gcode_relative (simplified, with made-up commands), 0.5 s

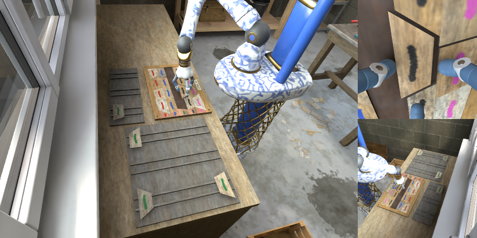R 382 3 21, -7 17 -98, -84 52 15, 61, tips 0 -36 147, 31 17 146, -39 22 147. Base. Camera 703 814 781, -23 -61 -76, -96 25 10

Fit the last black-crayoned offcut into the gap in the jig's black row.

G91 G1 X-9.9 Y1.0 Z-1.1 A0.0 B0.0 C0.0 S61.7
